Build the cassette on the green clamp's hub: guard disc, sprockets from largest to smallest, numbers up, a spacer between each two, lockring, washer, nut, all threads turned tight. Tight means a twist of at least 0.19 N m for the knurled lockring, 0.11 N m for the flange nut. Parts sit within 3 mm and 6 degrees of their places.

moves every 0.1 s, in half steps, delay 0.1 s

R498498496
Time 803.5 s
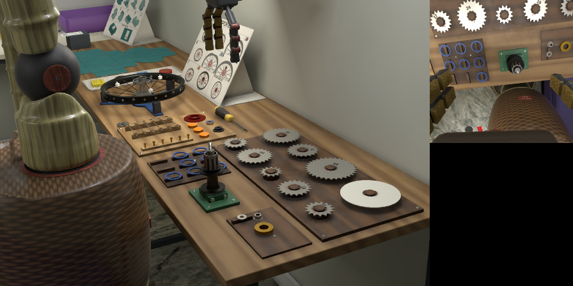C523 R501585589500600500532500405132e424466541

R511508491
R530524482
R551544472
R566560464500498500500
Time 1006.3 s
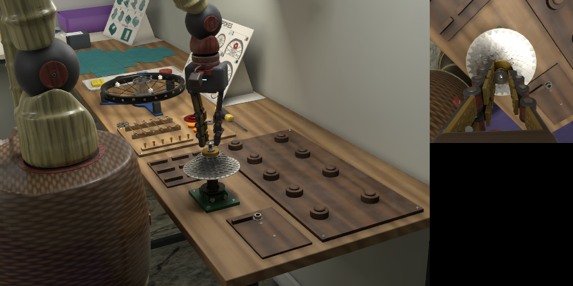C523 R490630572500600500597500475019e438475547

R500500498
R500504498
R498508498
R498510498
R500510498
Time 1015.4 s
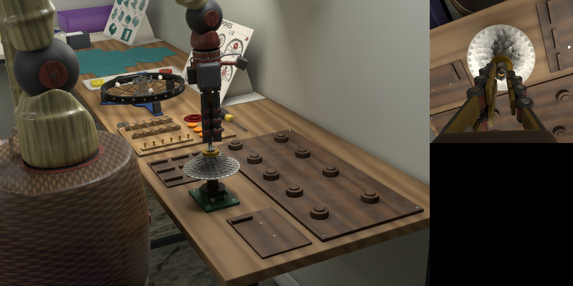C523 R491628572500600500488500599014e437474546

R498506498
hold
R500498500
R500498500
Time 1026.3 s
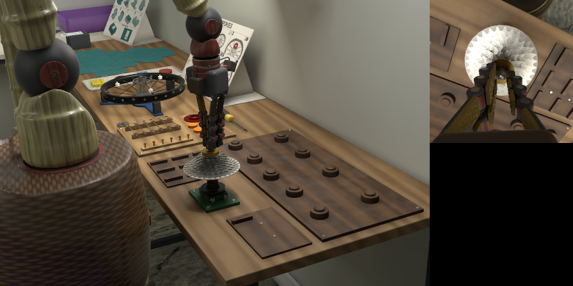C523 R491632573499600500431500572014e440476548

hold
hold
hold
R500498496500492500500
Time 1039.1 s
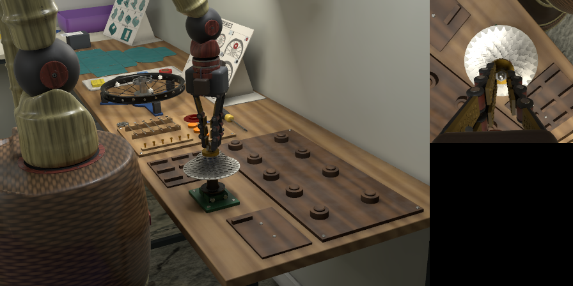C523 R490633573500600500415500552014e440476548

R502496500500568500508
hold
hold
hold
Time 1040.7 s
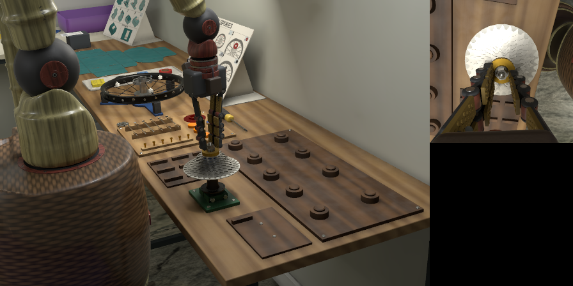C523 R489633573501600500422500437022e439476548

R497498494502396500500
R497498494500396500500
R499496494500394500500
R499496494500394500500
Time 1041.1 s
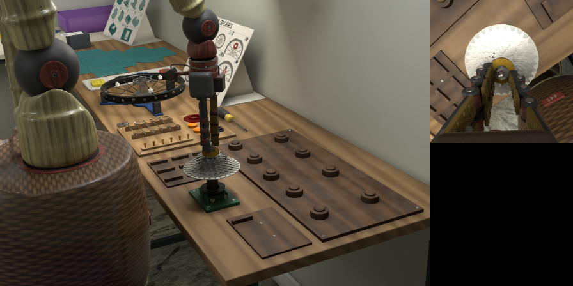C523 R489633573500600500487500401022e439476547

R499498494500396500500
R499498494500396500500
R501496494500396500500
R501496494500396500500
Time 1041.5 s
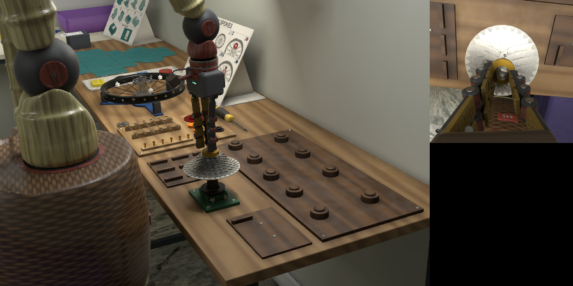C523 R489633572500600500566500425022e439476547

R502498496500396500500
R504498496500394502486
R504498498500394502500
R504496498502402500500
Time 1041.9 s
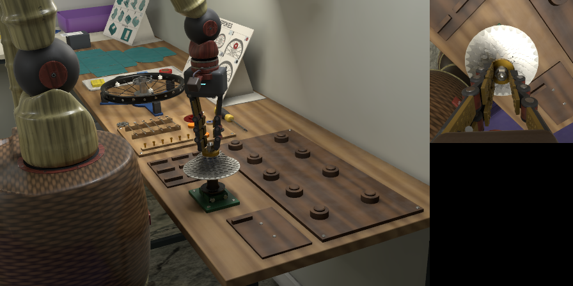C523 R490633571499600500600501492022e440476547

R500498498502438500500
R498498496500476500500
hold
R500496498500500500493
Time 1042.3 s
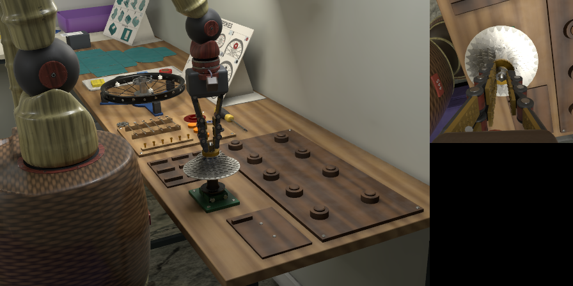C523 R490633571499600500598501520014e440476547

R500496496500500500493
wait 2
R498496496500544498500
R496496496500588498500
R496496498500608500500
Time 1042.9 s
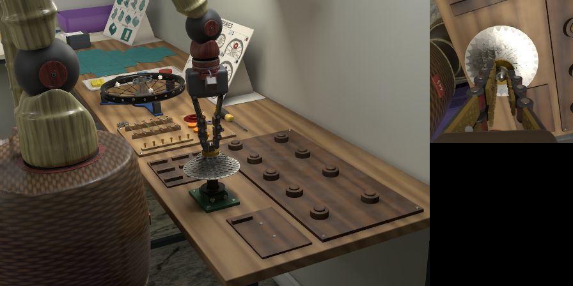C523 R490633571500600500600500500014e440476547

R494496499500610500500
R494496499500610500500
R494496501500608500500
R494496501500608500500
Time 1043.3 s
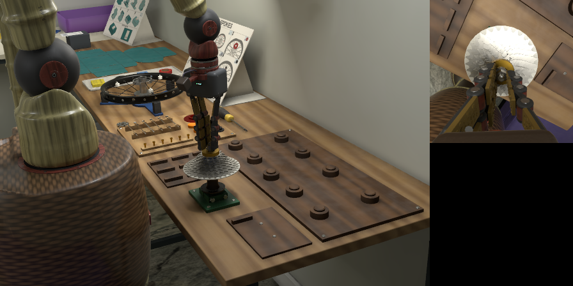C523 R490633572500600500577500436014e440476547

R494496503500608500500
R496496502500608500500
R496496502500608500500
R496496504500608500500
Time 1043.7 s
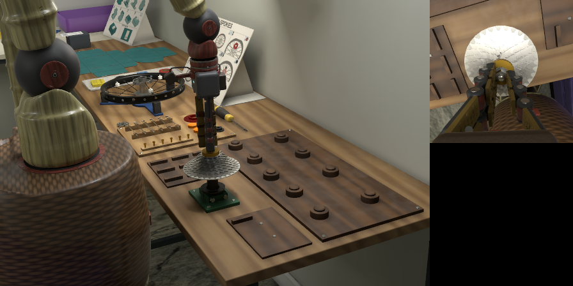C523 R489633572500600500510500400014e439476547

R496496504500608500500
R498496504502608500500
R498496504502608500500
R500496504500608500500
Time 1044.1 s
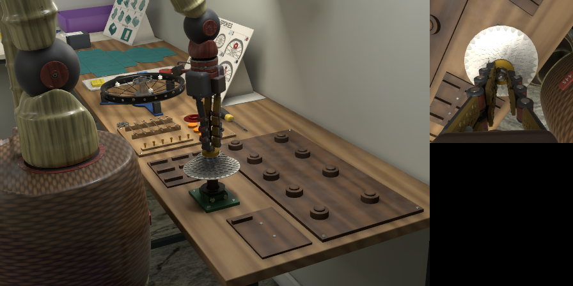C523 R489633573500600500429500429014e440476548

R500496504500610500500
R500496504500610500500
R502496502500606498500
R502496502500594498500
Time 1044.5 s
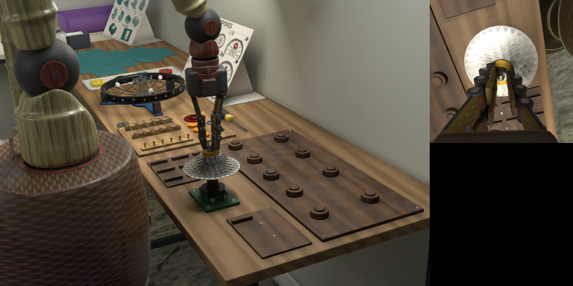C523 R490633573500600499400500491014e440476548

R502496502502580498500
R502496502502566500500
R502496502502556500500
R502496502500544500500
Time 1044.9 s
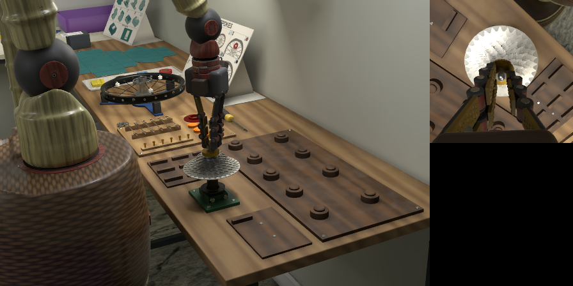C523 R490633573500600500412500548014e441476548

R500496502500534498500
R500496502502524498500
R500496500502516500500
hold
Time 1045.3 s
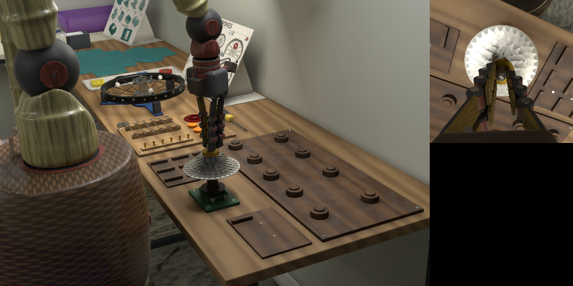C523 R491633573500600500428500569015e441476548

R500496500500504500500
hold
hold
R498496500502500500510
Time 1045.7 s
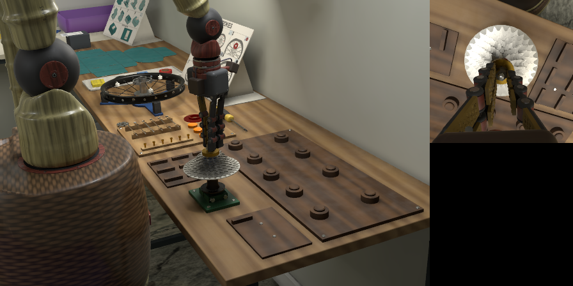C523 R491633573500600499430500571015e441476548

R498496500502500500508
hold
hold
hold
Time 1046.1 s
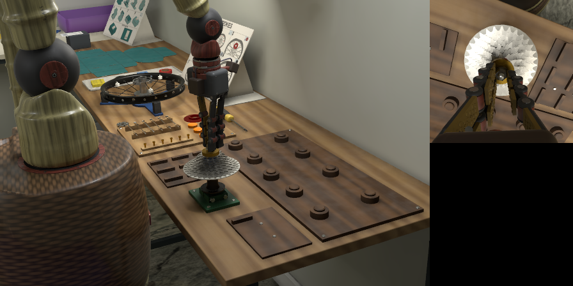C523 R491633573500600500430500571021e441476548

R500498498500500500500
R500496496
R500480496
R500458498500500500537
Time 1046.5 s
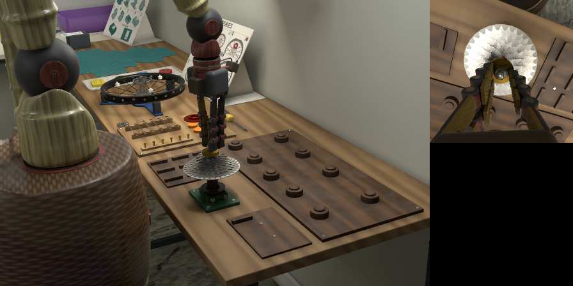C523 R491632573500600500430500571023e440476548

R498436498
R498422498
R500414498
R502414498500500500500
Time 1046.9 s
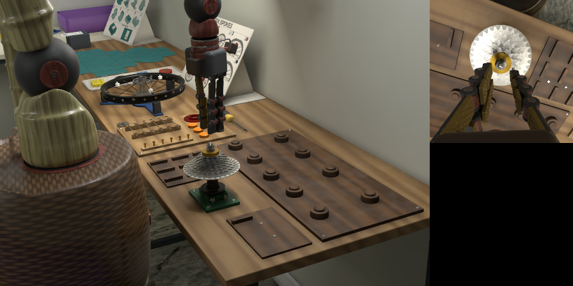C523 R491617573500600500430500571032e429470542

R500428498
R500446498
R500470498
hold
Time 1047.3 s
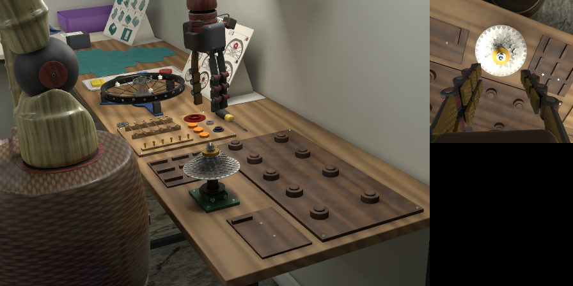C523 R491606573500600500430500571060e421468538

hold
hold
hold
hold
R498496496
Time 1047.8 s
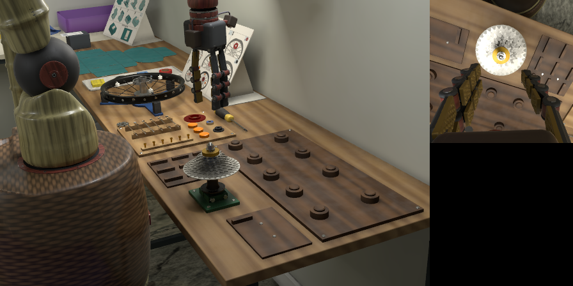C523 R491606573500600500430500571060e421468538

hold
hold
hold
hold
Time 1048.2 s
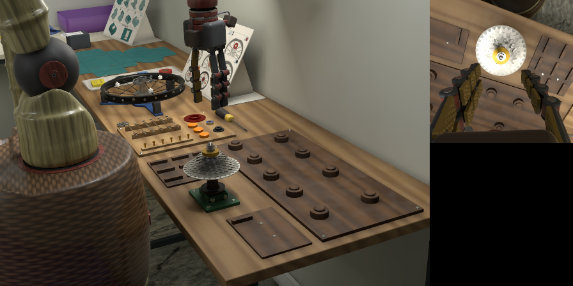C523 R491606573500600500430500571060e421468538

hold
hold
hold
hold
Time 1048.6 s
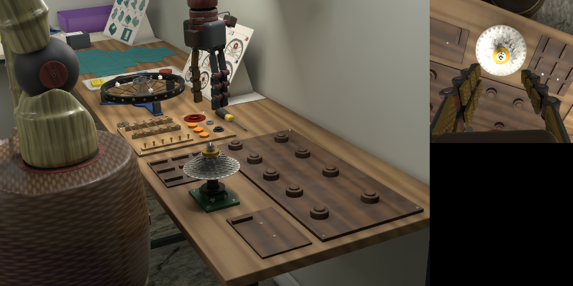C523 R491606573500600500430500571060e421468538

hold
hold
hold
hold
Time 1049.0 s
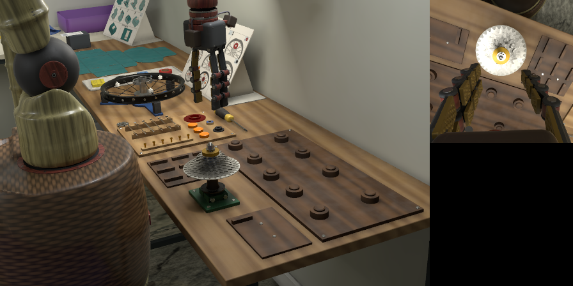C523 R491606573500600500430500571060e421468538

done
